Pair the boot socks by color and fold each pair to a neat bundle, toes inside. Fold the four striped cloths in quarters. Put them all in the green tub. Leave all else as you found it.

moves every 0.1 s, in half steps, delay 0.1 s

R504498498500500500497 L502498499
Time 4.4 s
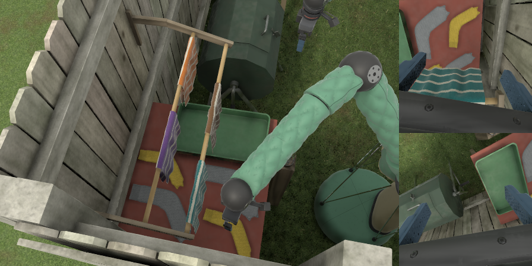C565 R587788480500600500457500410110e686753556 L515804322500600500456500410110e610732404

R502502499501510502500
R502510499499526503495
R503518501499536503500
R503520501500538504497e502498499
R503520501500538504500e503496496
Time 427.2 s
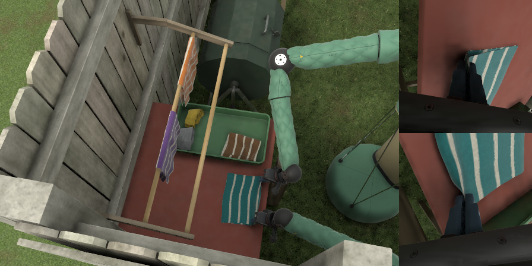C565 R550949392444582512420443517003e578850500 L537949342444582512420443517003e681877284

hold
R502496499501500502510 L503496501498500501510
L503496501498500501509
R503496501500500500500
hold
hold
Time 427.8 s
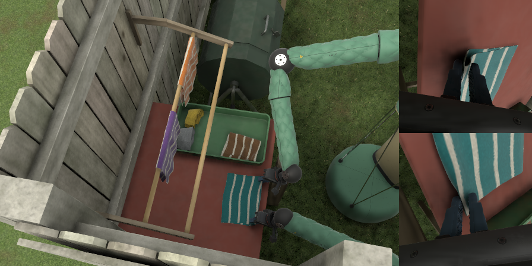C565 R550949392444582512420442517013e578850500 L537949342444582511420443517012e681877284

hold
R502496499500500500512 L503496501500500500512
hold
hold
hold
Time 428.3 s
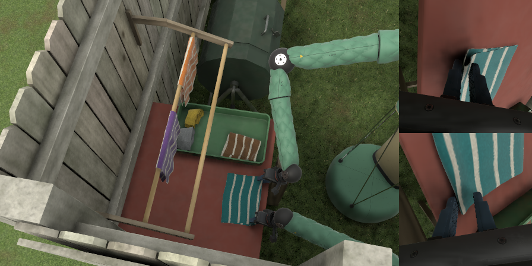C565 R550949392444582512420443517025e578850500 L537949342444582511420443517022e681877284

R506492499 L506492499
R513484499 L513482499
R519474498 L519474498
R521470497 L522470496
R516470497496508497505 L519472498504496498506
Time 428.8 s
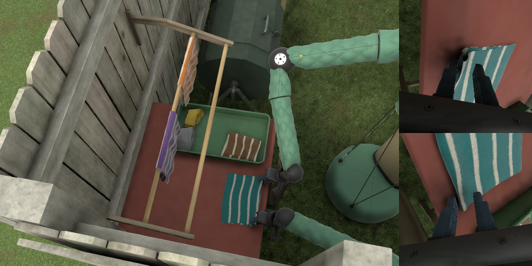C565 R552946392444582512420443517025e578849501 L538946341444582511420443517024e683876282

R505474497490520494500 L510476502509486496500
R491478500486528489508 L504482505512480492509
R482480500483532488500 L502484508511478490500
R476480500483532488504 L502484510511478490504
R471482498483532488500e501508497 L503484516512478492500
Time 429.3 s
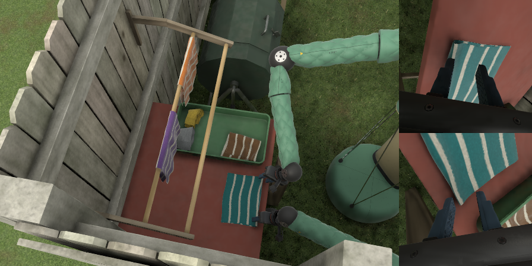C565 R551940391452587513421450536033e578849503 L541941341446584511416446503033e683875281

R463480497482532486503 L503484516512478492503
R460480495483532488500 L504484518511478490500
R457482494483532488504 L504486518511476490503
R456484492483532488500 L505488520511476490500
R456484492483532488503 L504490518512478492504
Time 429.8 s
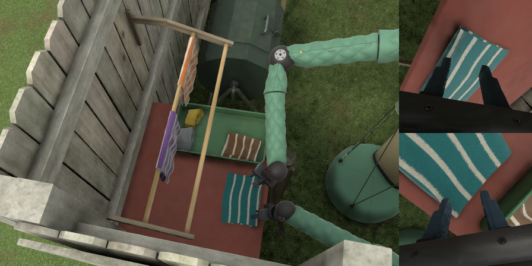C565 R542936389466593512431467564044e579850504 L541938346451587509414453480043e681877284

R457486489483532488500 L503490521512478492500
R460490490483532488504 L503494521511478490503
R464492488483532488500 L505494520511478490500
R470494488486530489500 L504496518512474492500
R474496488490528489500 L504498518513470494500e481512526
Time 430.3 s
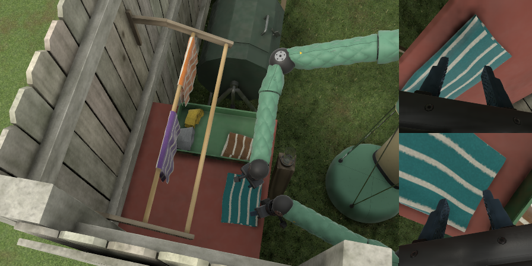C565 R530934387481598506450485585051e579853502 L541936350456589509417463459050e678879288

R477498489494528487504 L504498518513468494505
R477500489497528488500 L504498518512468492500
R476502487499528487500 L505502520514468491500
R477502484499528487500 L503504521514468493500
R477502484497528488503 L503506521513468494504
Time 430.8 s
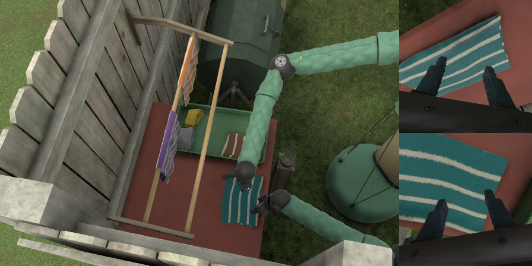C565 R524934384492600504470494595055e580856495 L541937355459591507428473436055e676883292

R481504483497526488500 L505506520513466494500
R482506484497526488500 L505506520513468494503
R481508483497528488500 L505508524513468494500
R481510483497528488505 L505510524512466492500
R482512480497528488500 L504514522512466492500
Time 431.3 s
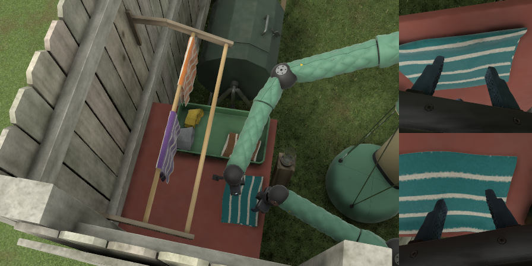C565 R517937379506600502496499600058e580859486 L542939361463592507452487413062e675889298

R484514479497528488500 L504512522513468494504
R485516478497528488500 L505514524513468494500
R490510483498522490500 L505512520511474495500e486514531
R497502493
hold
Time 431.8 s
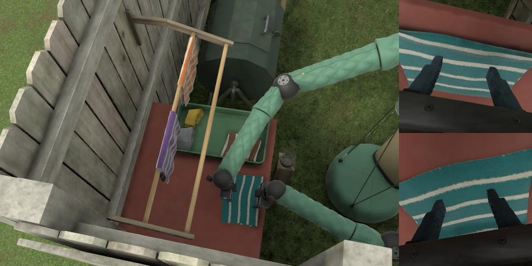C565 R512941374517599496520500598063e582862474 L542944367466594507478499402066e673894305

hold
hold
hold
hold
R503496496
hold
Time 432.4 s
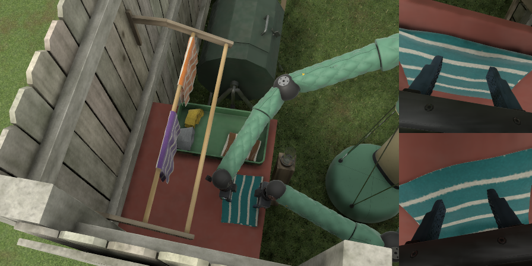C565 R512941374517599496521500598063e582862474 L542944367466594507479500402066e673894305

hold
hold
R505506496498496496503 L502510499500496500500
R507518492497492493500 L500524500502492499500
R508522489496492491500 L500530500504490498500
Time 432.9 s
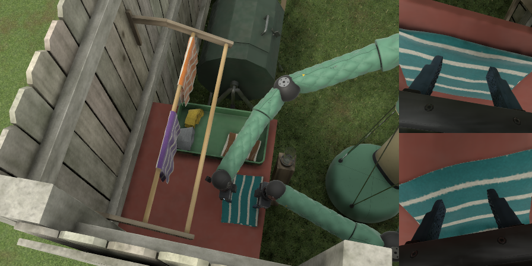C565 R512942373519598496519501598066e582862473 L542946367466594507481500402066e673894305

R506518495497492493500 L499522498504492500500
R506512495 L500516500503494501500
R505510497499498498500 L503510501
R504506500 L504506503
R503504501 L503506501
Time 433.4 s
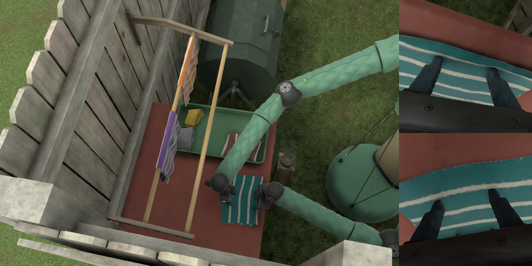C565 R513947371524597495514502599066e584865468 L541951367466594507486502401066e674898308

R503500501
hold
L502504499500500500490
L502502499500500500490
L503502501502500499490
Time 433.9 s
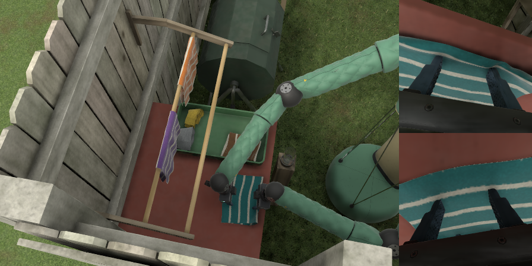C565 R513948372524597495514502599066e584866467 L541951367466594506486501401065e674898308

hold
L503502501502502499504
L503502501500502500496
hold
L503502501502500499500
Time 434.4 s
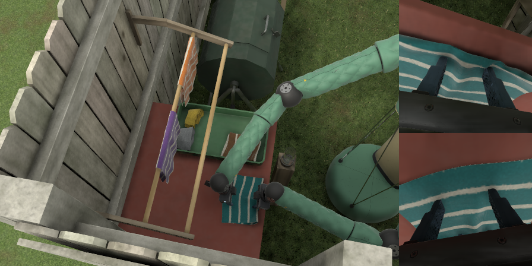C565 R513948372524597495514502599066e584865467 L541951367466594506485501401052e674898308

hold
hold
L504502503500500500492
hold
L504502503502500499500
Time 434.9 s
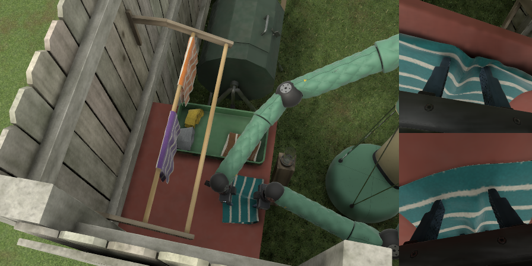C565 R513948372524597495514502599066e584865467 L541951367466594506486501401044e674898308

hold
L503502501502500499493
hold
hold
L504502503500500500503
L504502503500500500494
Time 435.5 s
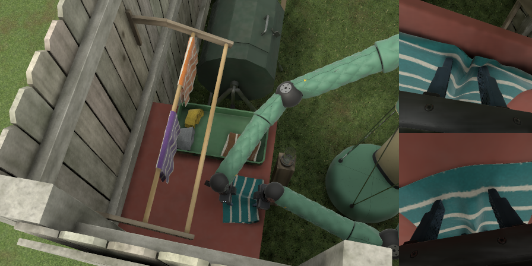C565 R513948372524597495514502599066e584865467 L541951367466594507486502401037e674898308

hold
L503502501502500499490
hold
L503502501502500499494
hold
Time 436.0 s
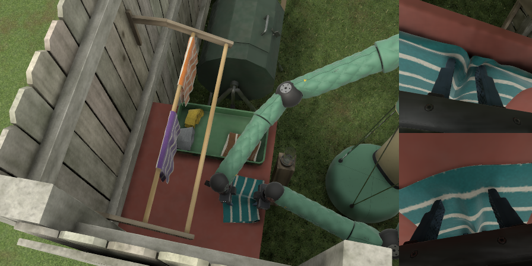C565 R513948372524597495514502599066e584865467 L541951367466594507486502401031e674898308

hold
hold
L503502501500500500493
hold
hold
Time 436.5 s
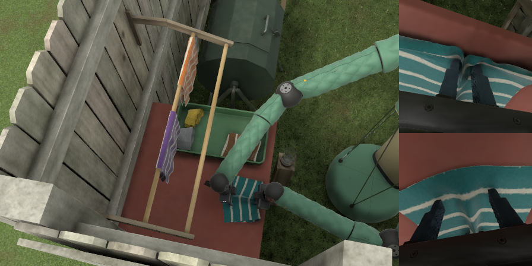C565 R513948372524597495514502599066e584865467 L541951367466594506486502401019e674898308

hold
L504502503500500500493
hold
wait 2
L503502501502500499493
L503502501502500499493
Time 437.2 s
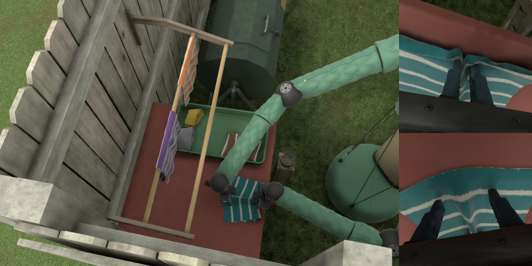C565 R513948372524597495514502599066e584865467 L541951367466594506486502401014e674898308

L503502501500500500503
hold
L503502501500500500495
hold
hold
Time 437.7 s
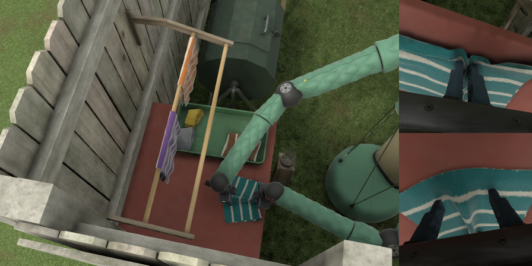C565 R513948372524597495514502599066e584865467 L541951367466594507486502401008e674898308

hold
hold
hold
hold
hold
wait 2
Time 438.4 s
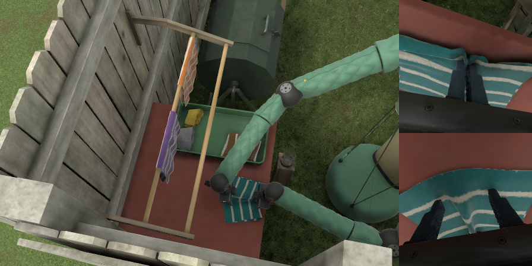C565 R513948372524597495514502599066e584865467 L541951367466594507486502401005e674898308

hold
L502494499
L502488499
L501480502
L501476502
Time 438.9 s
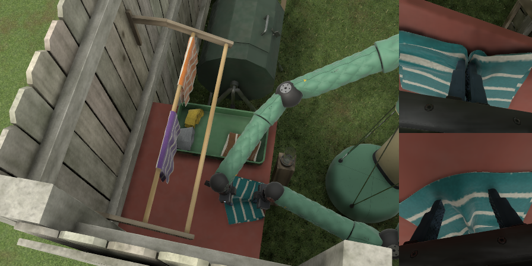C565 R513948372524597495514502599066e584866467 L541951367467594507486502401004e674898308

L501472502
R505496502 L500472500
L500472500
R503498501 L498472501
L496470502
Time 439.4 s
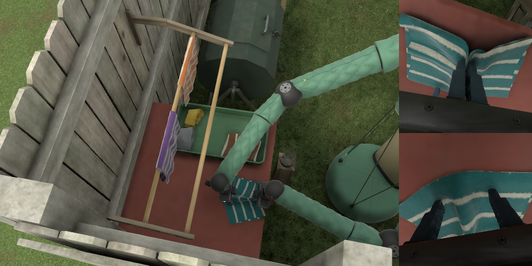C565 R513948372524597495514502599066e584866468 L541944367467594507486502401003e673896307

L496468502
R504498500 L496468502
L496466502e481482507
L498476501
hold
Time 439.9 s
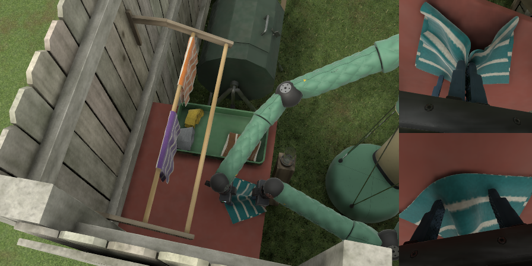C565 R513949372524597495514502599066e584866467 L539938368467594507486502401003e671893306

hold
hold
hold
R507498492500494500500
R513502485500488500497
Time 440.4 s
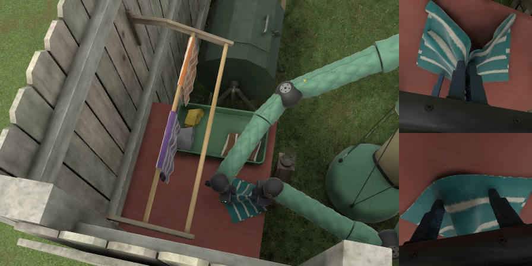C565 R513949372524597495514502599066e584866467 L539937367467594507486502401003e670892306

R514502482502486499500
R511502486503486501500 L502496499
R509502491501490502490
R506504499500496500482
R505502502
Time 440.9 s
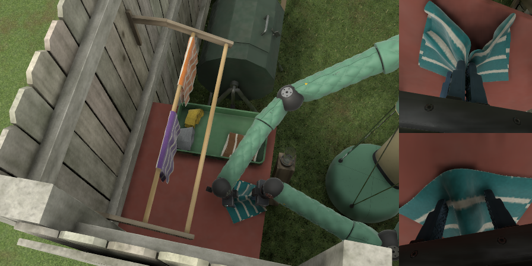C565 R515950368524597498504501600046e585866462 L539937367467594507486502401003e670892306

R504500500
hold
R504498500501500502490
hold
R503498501500500500497
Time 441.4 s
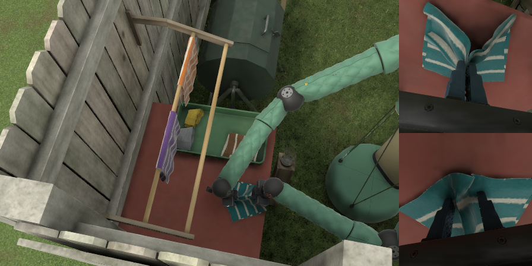C565 R516951368524597499504501600035e586866462 L539937367467594507486502401003e670892306

hold
hold
hold
R504498500500500500490
R504498500500500500490
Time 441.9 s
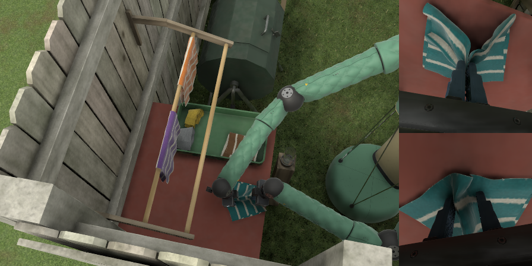C565 R516951368524597498504501600024e586866462 L539937367467594507486502401003e670892306

R504498500
hold
R504498500500500500490
R504498500500500500490
hold
hold
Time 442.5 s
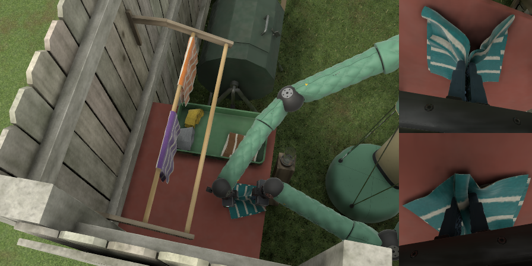C565 R516951368525597498504501600013e586866461 L539937367467594507486502401003e670892306

R503498501498500501494
R503498501498500501494
hold
hold
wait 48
R499486503502502508500 L503496501
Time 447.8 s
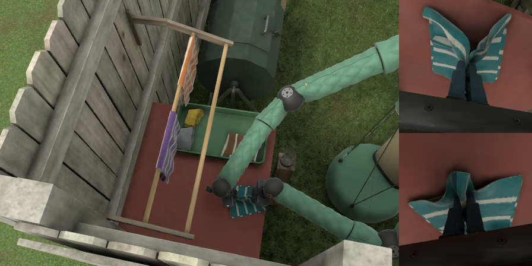C565 R515951368524597498504501600005e586866462 L539937367467594507486502401003e670892306

R494472505501504517500 L503492501
R490458507501506522500 L503488501
R488452508500506520500 L503486501
R487442506502506519500 L502480499
R488436508504504518500 L499472498
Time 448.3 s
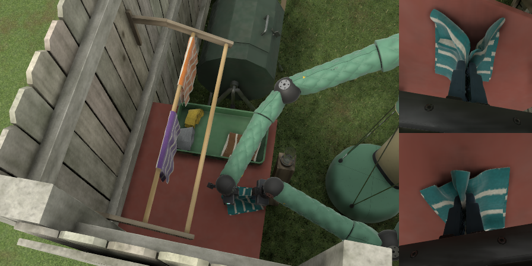C565 R513943369510599498508501600005e583863470 L539935368466594507486502401003e670891306

R488430508505504520500 L497462499
R489428510504504518500 L496456500
R493426512501506513500 L495450503500502500500
R496430515502506508500 L498448505
R497434517502506504500 L501446511
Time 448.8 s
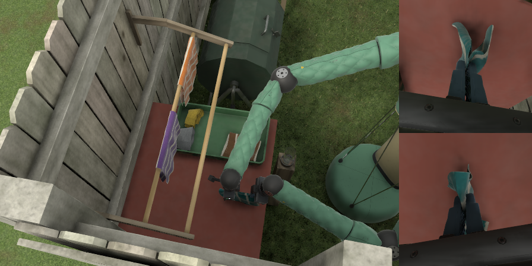C565 R510928371496600500511500599005e579853479 L537926368466594507485502401004e668888305

R497434517501504502500 L500440513
R499438521501504502500 L501436515500502500500
R501440522502504504500 L502436514e473470508
R502460514 L504456509
hold
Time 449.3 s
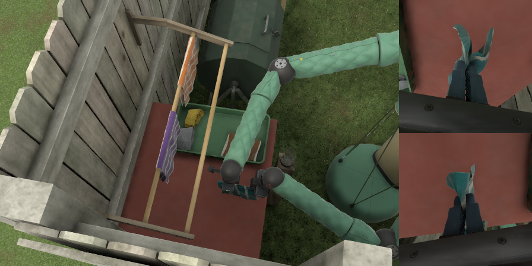C565 R509911377493600501516500599005e577846486 L536910372466594507484502401004e664882306

L504496498499500498500
hold
L504498498
hold
hold
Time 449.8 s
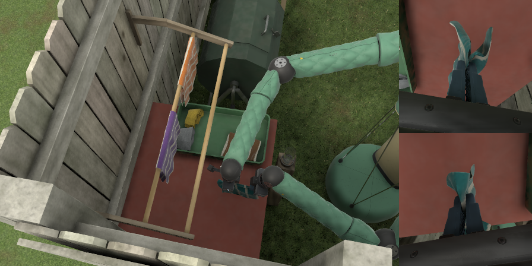C565 R509911377493600502516500599005e577845486 L536910372467594507484502401004e663881305

hold
hold
hold
hold
hold
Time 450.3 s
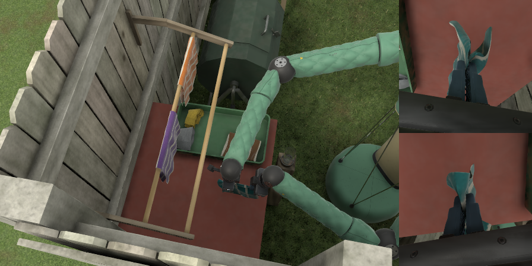C565 R509910377493600501516500599005e577845487 L536910372466594507484502401004e663881305

hold
hold
hold
hold
hold
